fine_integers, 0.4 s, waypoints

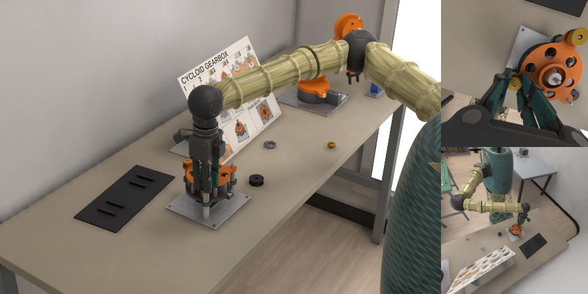R 710 -32 974, 0 0 -100, 11 -99 0, 22. Base. Camera -121 1034 1888, 51 -69 -51, -80 -60 1
70997,-3201,97391,31324,1721,-47,2173,0,0,0

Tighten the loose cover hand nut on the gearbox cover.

70970,-3152,97460,31343,1456,-50,3642,-7,0,1
